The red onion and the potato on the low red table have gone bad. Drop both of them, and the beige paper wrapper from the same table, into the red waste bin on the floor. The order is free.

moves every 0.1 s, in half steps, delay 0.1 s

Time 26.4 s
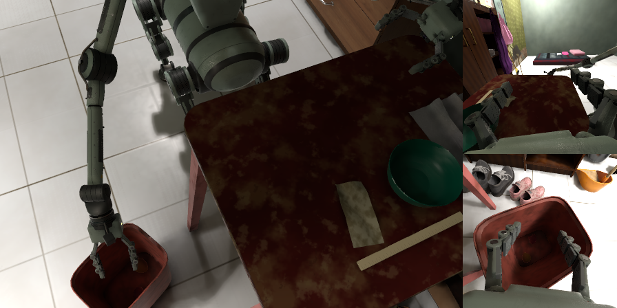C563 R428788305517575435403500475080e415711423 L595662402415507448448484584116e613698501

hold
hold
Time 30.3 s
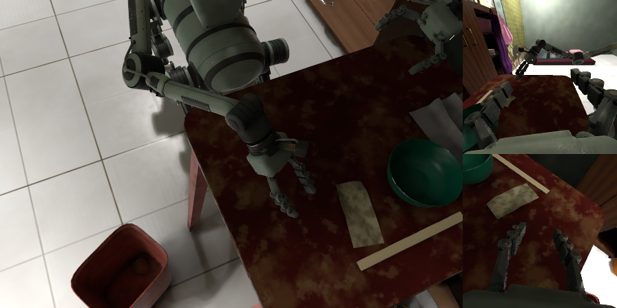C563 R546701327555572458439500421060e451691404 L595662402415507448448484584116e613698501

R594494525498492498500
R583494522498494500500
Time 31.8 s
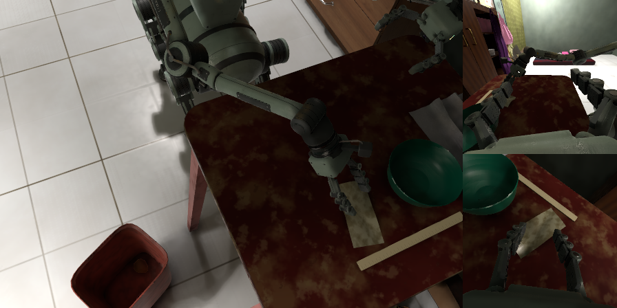C563 R578708329556572459440501420060e479682407 L595662402415507448448484584116e613698501

R515544491
R506530496
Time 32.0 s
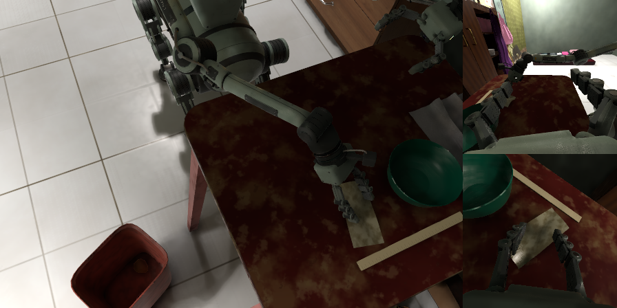C563 R581714327555572457438500421060e484681409 L595662402415507448448484584116e613698501

R502514498
R500506498
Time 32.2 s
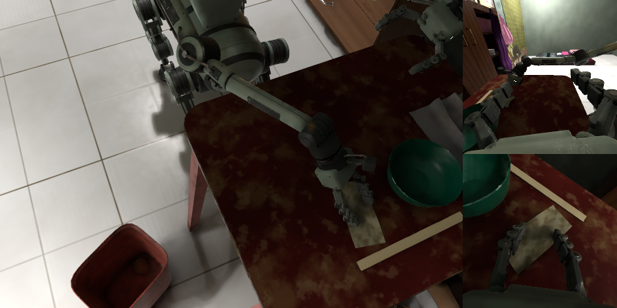C563 R582717327555572457438500421060e485681410 L595662402415507448448484584116e613698501

hold
hold
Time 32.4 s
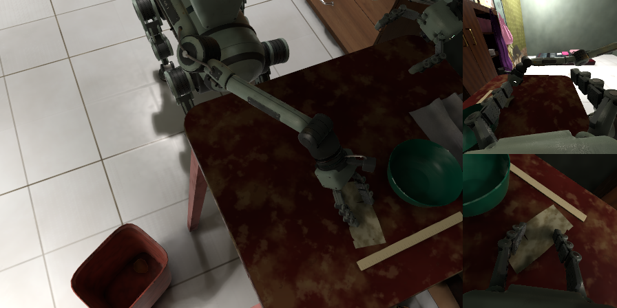C563 R582717327555571457438500421060e485681410 L595662402415507448448484584116e613698501

R498506500500500500490
R498506500500500500490
R500506500500500500490
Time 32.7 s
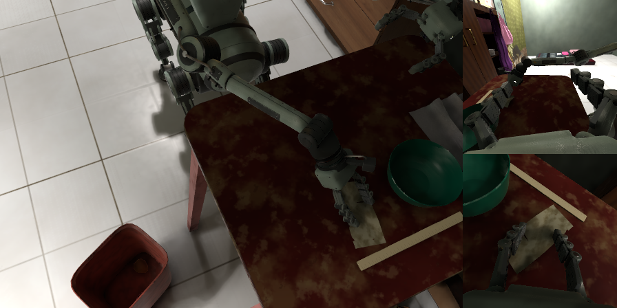C563 R582717327555571457438500421060e485681410 L595662402415507448448484584116e613698501

R500506500502500502490
R498508500502500502490
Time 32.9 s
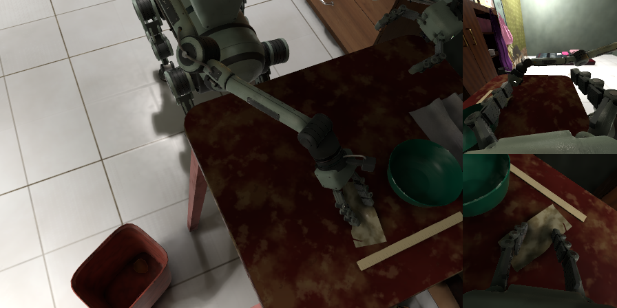C563 R582717327555571456438500421050e485681410 L595662402415507448448484584116e613698501

R498508500502500500490
R498508500502500500490
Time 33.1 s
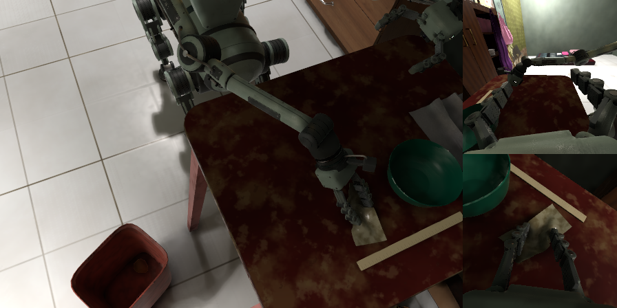C563 R582717327555571457438500421043e485681410 L595662402415507449448484584116e613698501

R498510500500502500490
R498510500500502502490
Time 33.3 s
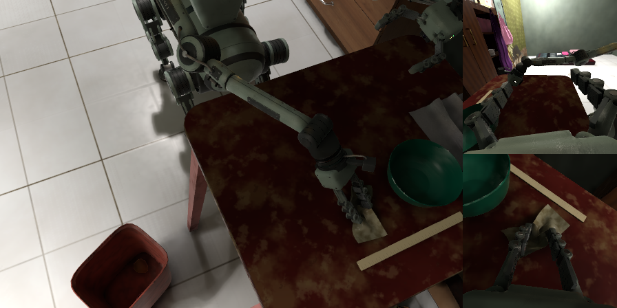C563 R582717327555571457438500421034e485681410 L595662402415507449448484584116e613698501

R498510498502500502490
R498510498502500502490
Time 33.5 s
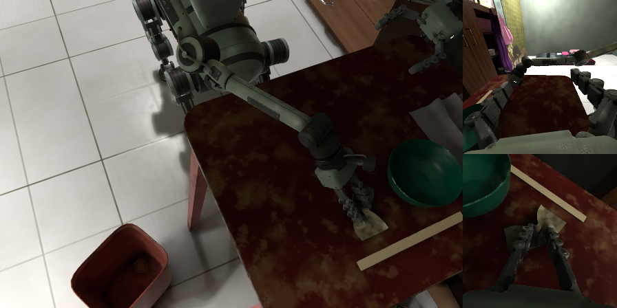C563 R582717327555571456438500422025e485681410 L595662402415507449448484584116e613698501

R498508500502500500490
R498508500502500500491
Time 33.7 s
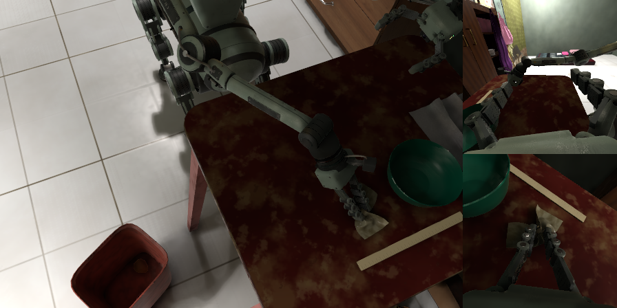C563 R582717327555571456438500422017e485681410 L595662402415507449448484584116e613698501

R498508500500500502494
R498508500500500502500
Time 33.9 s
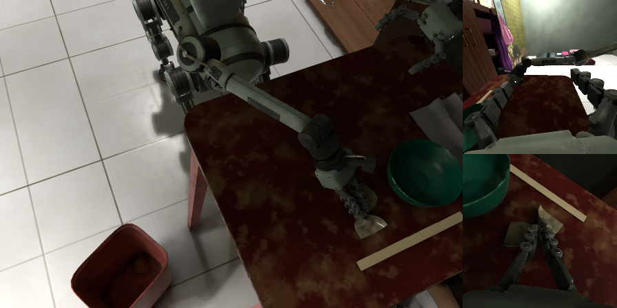C563 R582717327555571457438500422009e485681410 L595662402415507449448484584116e613698501

R498508500502500500497
hold
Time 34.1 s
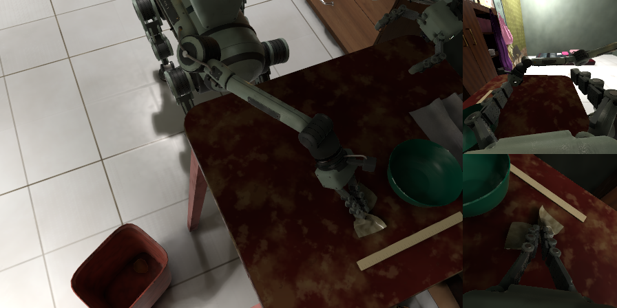C563 R582717327555571456438500421006e485681410 L595662402415507449448484584116e613698501

hold
hold
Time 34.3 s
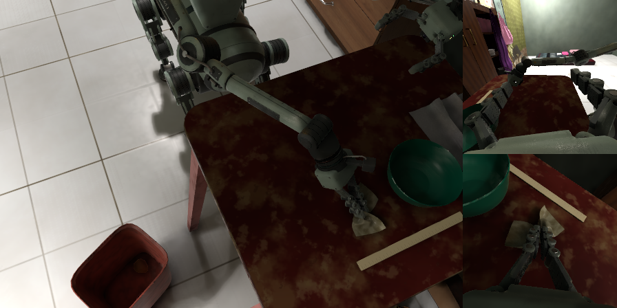C563 R582717327555571457438500421003e485681410 L595662402415507449448484584116e613698501

hold
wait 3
R498490502
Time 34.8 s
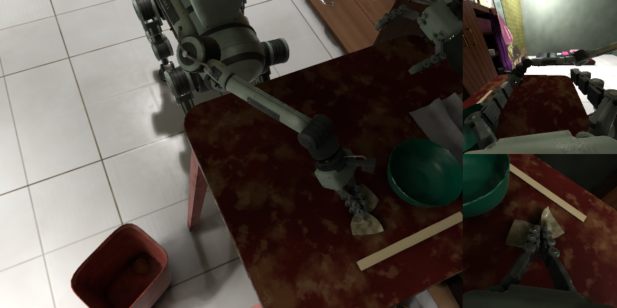C563 R582717327555571457438500421002e485681410 L595662402415507448448484584116e613698501

R496470500
R490446497e494490494
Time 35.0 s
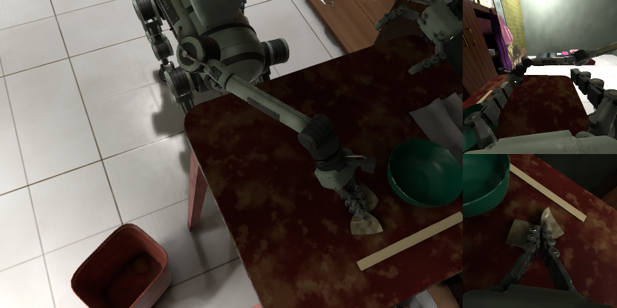C563 R582717327555571457438500421002e485681409 L595662402415507449448484584116e613698501

R482434497
R474436496
